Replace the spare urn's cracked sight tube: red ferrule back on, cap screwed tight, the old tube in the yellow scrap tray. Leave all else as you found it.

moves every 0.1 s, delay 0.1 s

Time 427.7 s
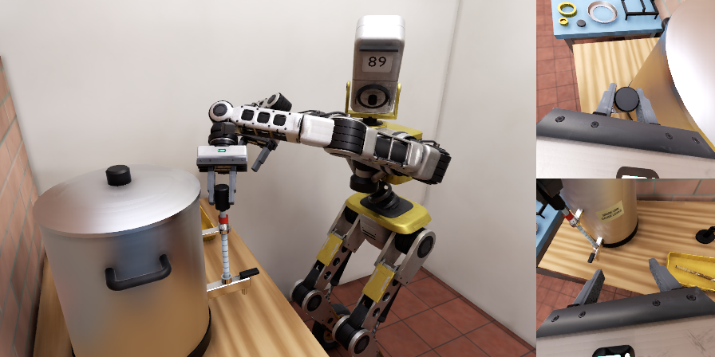C523 R481602503451567444425500566078e470593588 L474597434501571429400500498033e543566456

L500504500
L500509500
L500512499
L500513500
L500514500
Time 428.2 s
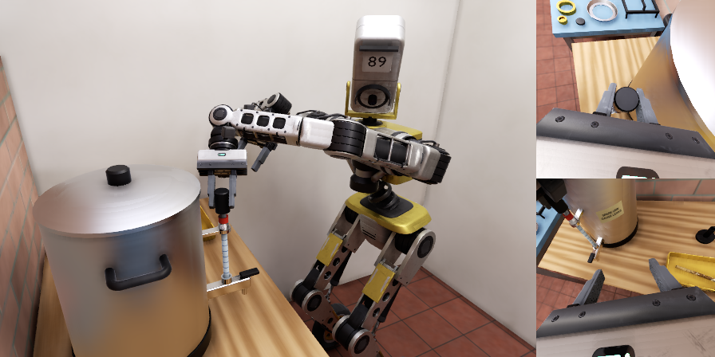C523 R481602503451567444425500566078e470593588 L474600434501571429400500498033e543567454

L500515500
L500515500
L500514500
L500510500
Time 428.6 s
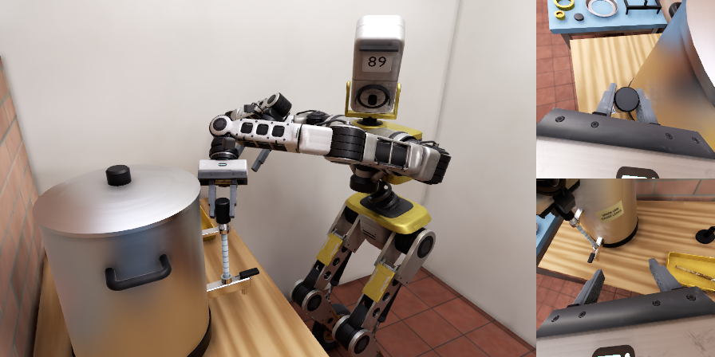C523 R481602503451567444425500566078e470593588 L474608434501571429400500498033e542570453

L500506500
hold
hold
L499501500500503500500
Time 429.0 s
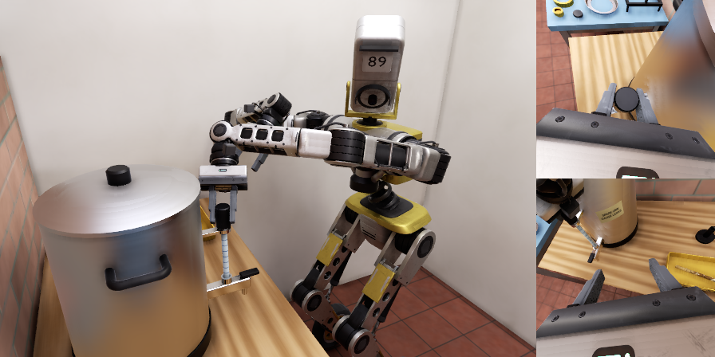C523 R481602503451567444425500566078e470593588 L474609434501571429400500498033e542571452

L499501500500507500500
L497501500500514500500
L496501500500522500500
L494501500500532500500
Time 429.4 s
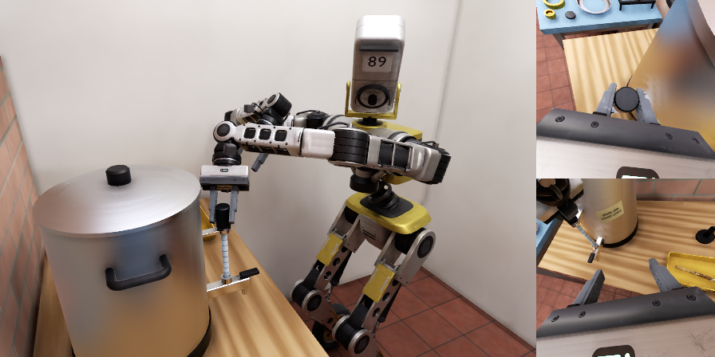C523 R481602503451567444425500566078e470593588 L473609434487571430402500518033e547569446

L493501502500539500500
L493502503500546500500
L493502505500550500500
L494502506500551500500
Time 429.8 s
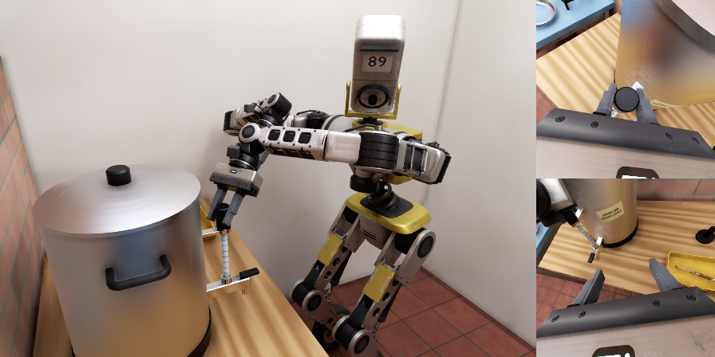C523 R481602503451567444425500566078e470593588 L470609436453571448426500567033e562568428

L495502507500550500500
L497502507500546500500e531512478
L498501507500541500500e521510486
L499501507500539500500
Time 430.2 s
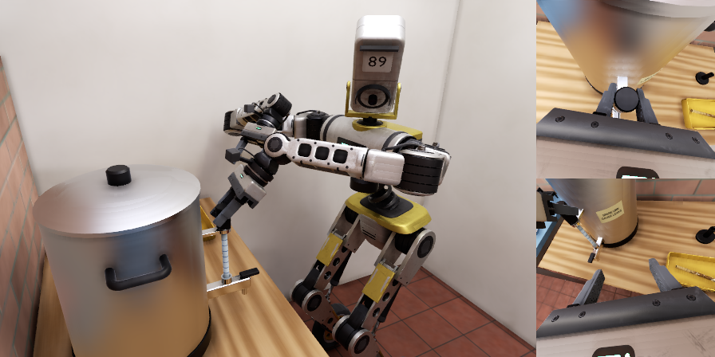C523 R481602503451567444425500566078e470593588 L469609439430571495493500600033e576574418

L500501507500538500500
L501501507500538500500e492533497
L502501506500539500500e482533503
L503501506500542500500e472524511
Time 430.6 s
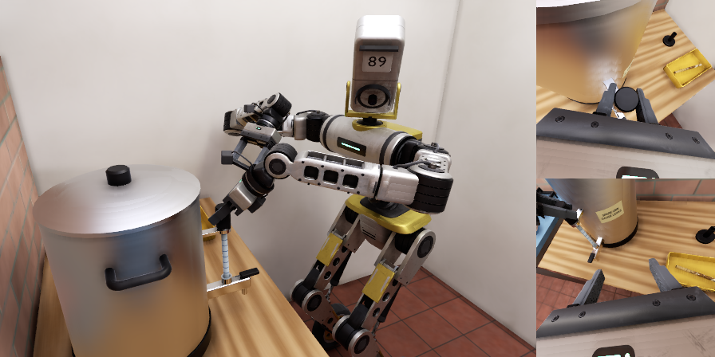C523 R481602503451567444425500566078e470593588 L469609441436571529541500591033e573586417

L504501506500538500500e470511515
L503501504501528500513
L501501502500510500500
L498501499500489500500
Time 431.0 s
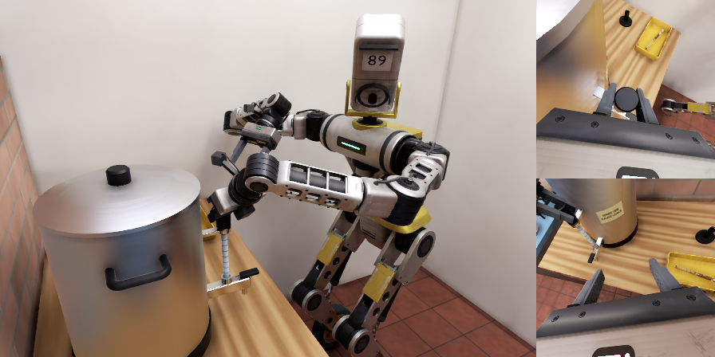C523 R481602503451567444425500566078e470593589 L471609443456571555578500562046e564588422

L496500496500473500500e524491486
L496499495500465500500e532476486
L496499494500461500500e527462493
L498499494500462501500
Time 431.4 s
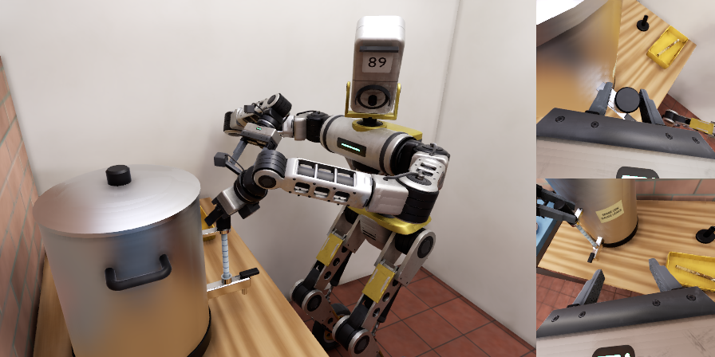C523 R481602503451567444425500566078e470593588 L469609441436571528541501591046e575579417

L499501494501464501500
L499500494501464500500
L499499494501463500500
L500499493501461500500e483470522
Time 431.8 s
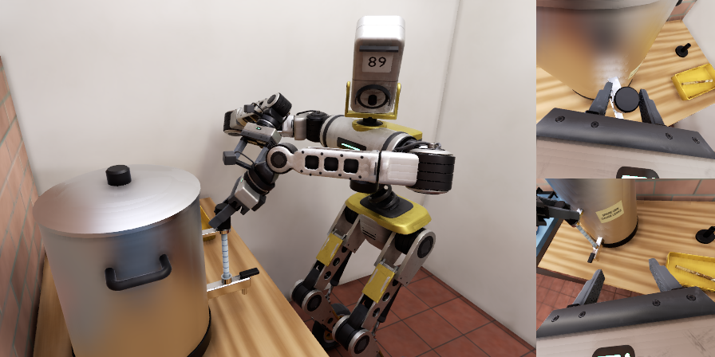C523 R481602503451567444425500566078e470593588 L468609439430571492489500599046e576566421

L502500492500460500500e477473526
L504500492500455500500e468479532
L505500492501447500500e458487541
L507500493500443500500e452496548
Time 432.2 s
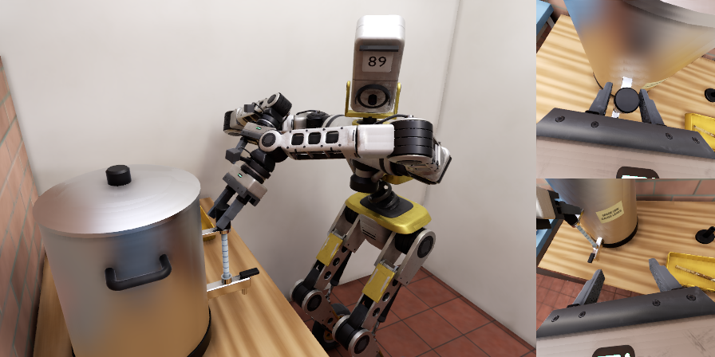C523 R481602503451567444425500566078e470593588 L470609435450571450430500571046e563557435

L509500495500443500500e451507550
L509501498500451500500
L507501500500462500500
L504501500500482500476
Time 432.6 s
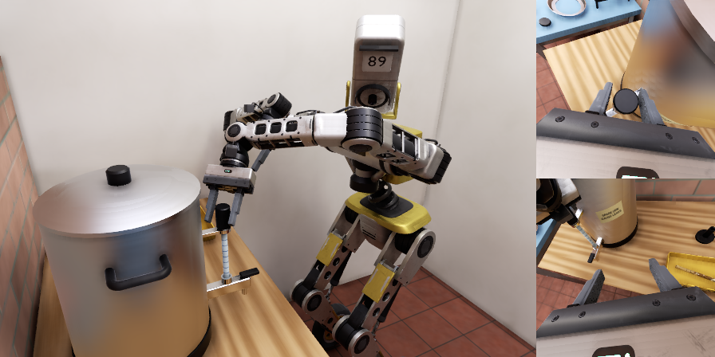C523 R481602503451567444425500566078e470593588 L473609434491571430401500513046e545562453

L499500500500506500500
L496500499500528500500
L492500501500544500500
L491500503500553500500
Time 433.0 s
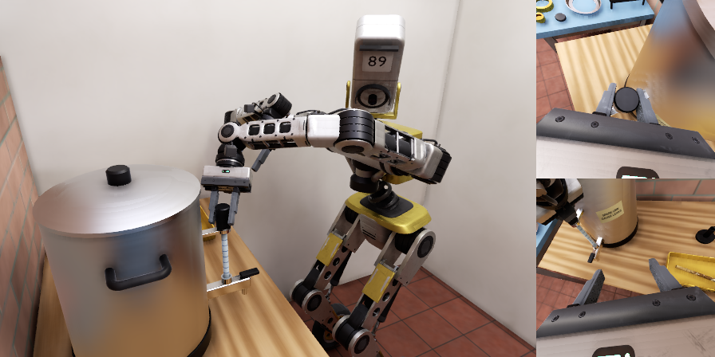C523 R481602503451567444425500566078e470593588 L472609434479571432404500530033e553558445

L491500506501558500500
L493500507500556500500e547508455
L495499508500549500500e538514465
L497499507500543500500e529518473
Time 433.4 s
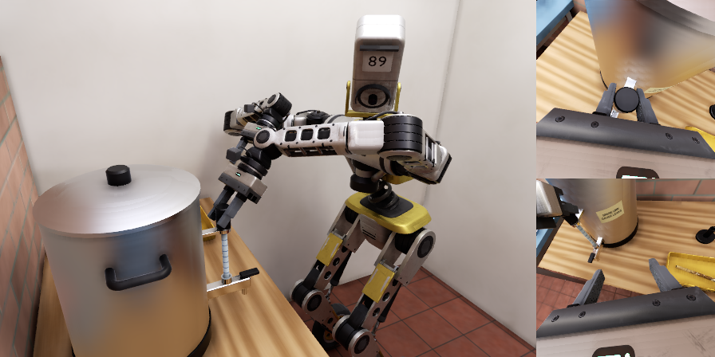C523 R481602503451567444425500566078e470593588 L469609437435571473461500592033e571561426

L498499507500540500500
L499499507500538500500
L500499507500537500500e505534485
L500499507500537500500e496543489
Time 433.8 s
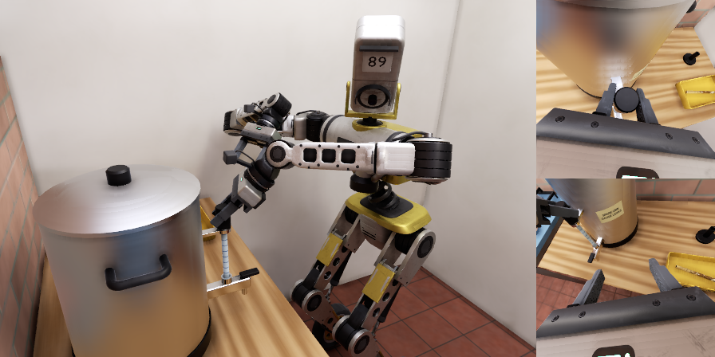C523 R481602503451567444425500566078e470593588 L468610440430571507510500599033e577572418

L501498507500539500500e485548496
L502498507500542500500e474543506
L503498506501539501500e467531514
L503498504501533501513e470512518
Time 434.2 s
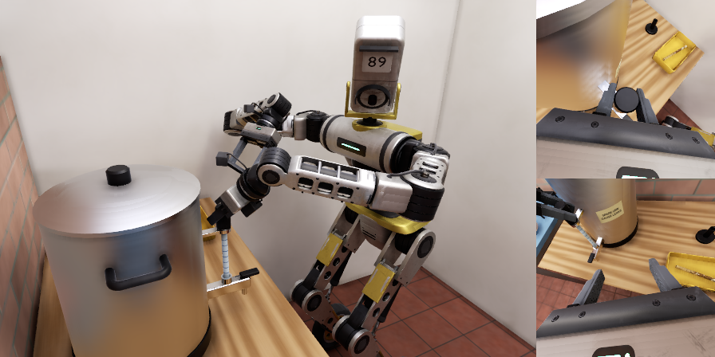C523 R481602503451567444425500566078e470593588 L470610443449571548568500573033e568589420

L501498502501515501500e486502509
L498498499501491501500
L497501496500473500500
L496500494500463500500e530479485
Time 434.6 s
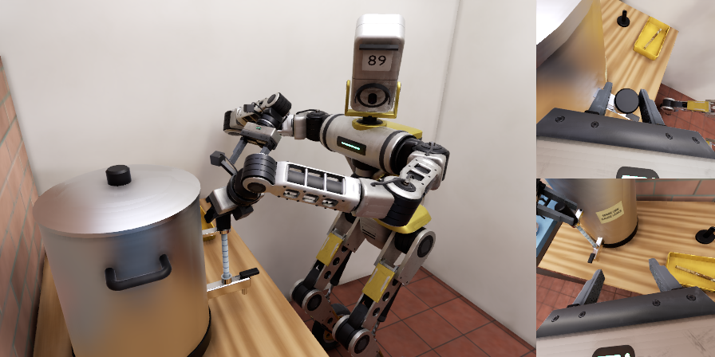C523 R481602503451567444425500566078e470593589 L470609443449571549569500572046e569589419

L496499494500459500500e528462491
L499499494501460500500e519462498
L499499494501462500500
L499500493501463500500
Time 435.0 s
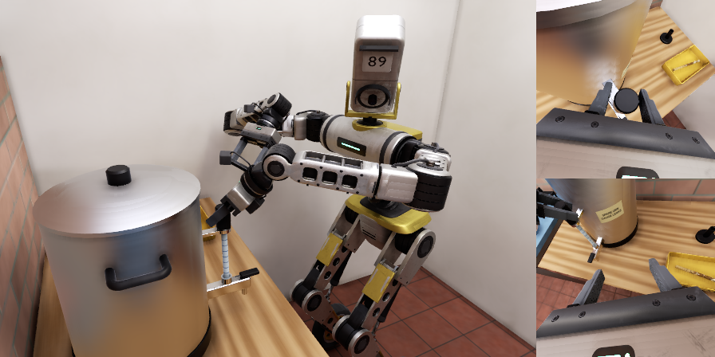C523 R481602503451567444425500566078e470593588 L469609440430571509512500599046e577574418

L500500493500462500500e491470515
L501500493500460500500e483472520
L502499493500459500500e475478524
L504500492501453500500e465483532
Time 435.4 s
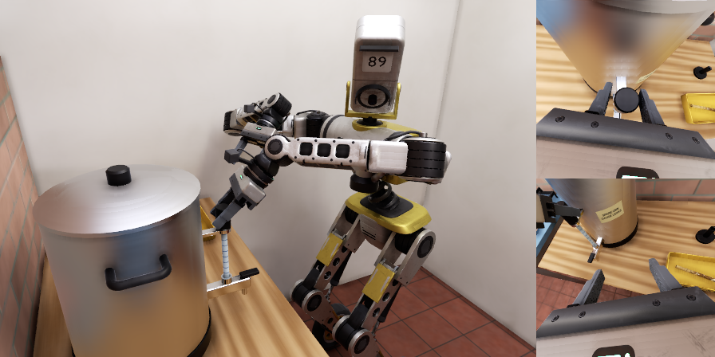C523 R481602503451567444425500566078e470593588 L469609437437571469457501590046e570563426

L506500492501445500500e455488542
L508500494500442500500e451497549
L509500496500444500500
L508501498500454500500
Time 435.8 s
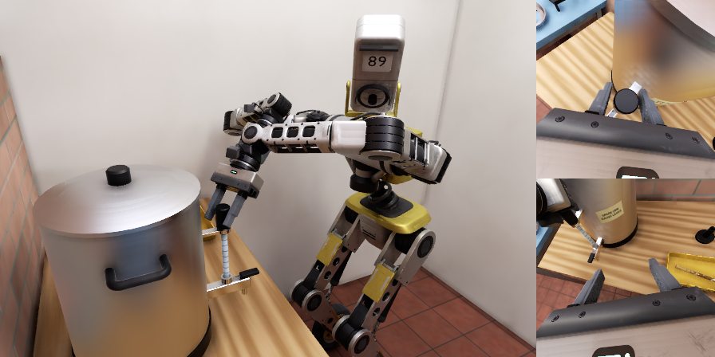C523 R481602503451567444425500566078e470593588 L472609434478571433405500531046e551562445

L506501500500467500476
L503501501500490500500
L498500500500513500500
L494501501500534500500
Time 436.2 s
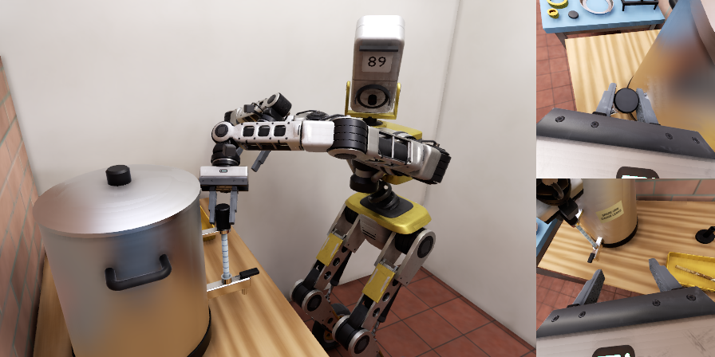C523 R481602503451567444425500566078e470593588 L473609434492571430401500512033e546564450

L492501502500547500500
L491501505500555500500
L492501507500558500500
L494501508500554500500e545509460
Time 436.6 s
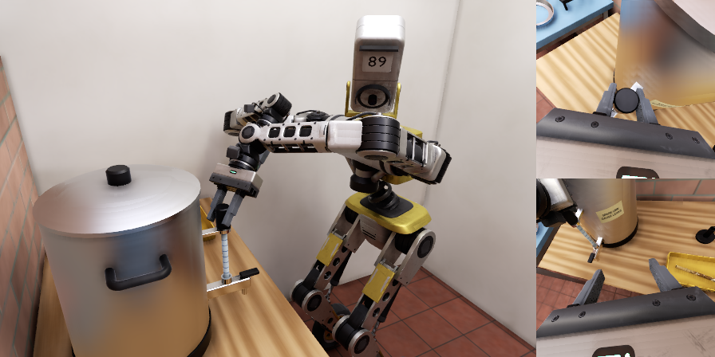C523 R481602503451567444425500566078e470593588 L470609436446571455436500577033e564562430

L496501508500548500500e536509472
L498501508500543500500
L499501507500540500500
L500500507500537500500
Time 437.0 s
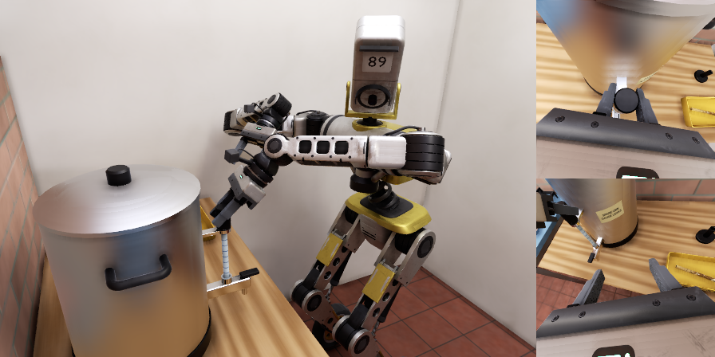C523 R481602503451567444425500566078e470593588 L468609439429571497496500600033e576568420

L501500507500536500500e501536488
L502500507500537500500e491545492
L502500507500540500500e479546501
L504500506500541500500e471538510
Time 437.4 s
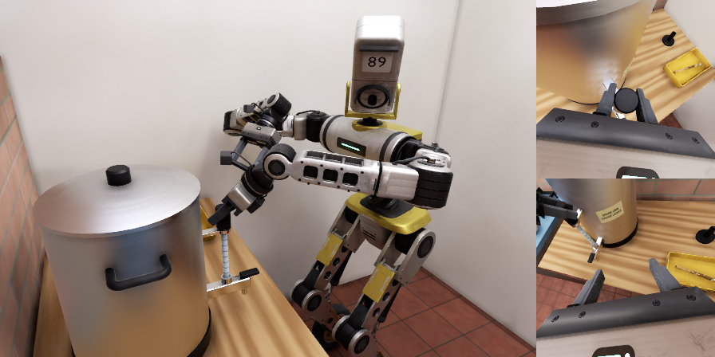C523 R481602503451567444425500566078e470593588 L469609442439571535549500587033e573585417

L504500505500537500500e468522517
L504500504501529501500
L502500502501517501500
hold
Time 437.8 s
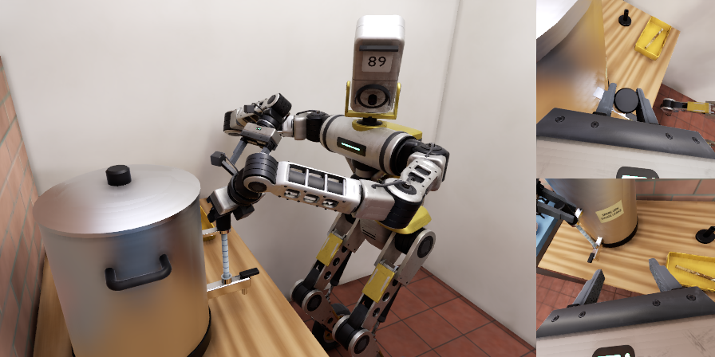C523 R481602503451567444425500566078e470593588 L471609444458571557581500559033e562590423

hold
hold
L498500498500488500513
L497500497500476500500
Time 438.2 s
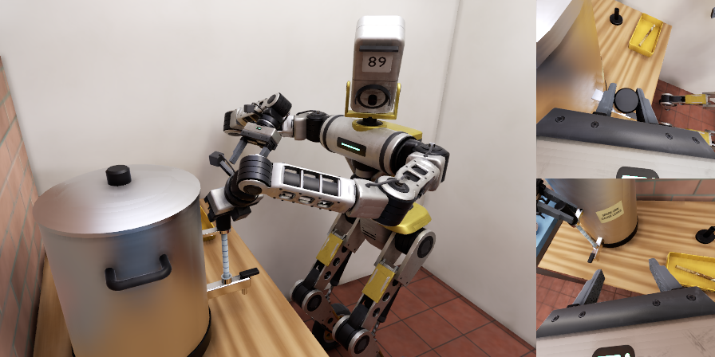C523 R481602503451567444425500566078e470593588 L470609443455571554577500563046e563590422

L497500495500468501500e530492482
L496500494500463501500e529475486
L497499494501461500500e523469492
L498499494501462500500e514471498
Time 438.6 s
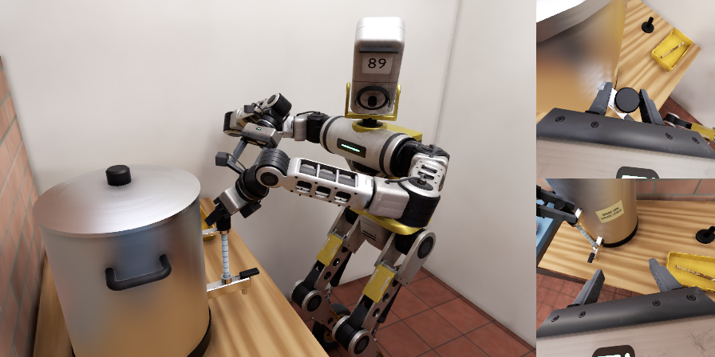C523 R481602503451567444425500566078e470593588 L469609441436571529542501591046e575582417

L499501494501462500500
L499500493501461500500
L500499493501460501500
L502499493500458500500
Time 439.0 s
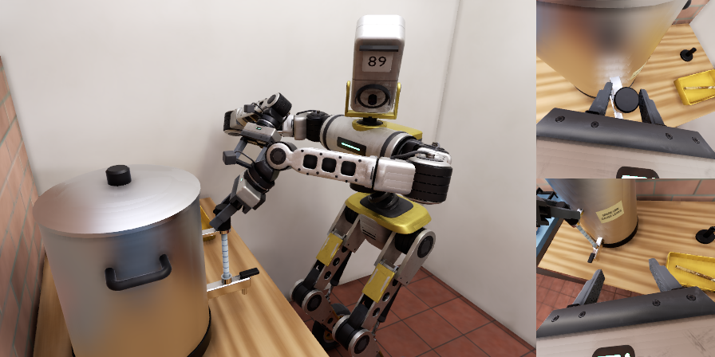C523 R481602503451567444425500566078e470593588 L468609439430571491487500599046e574572420

L503500492500454500500
L504500492500447500500
L507500492500443500500e452489545
L509500494500443500500
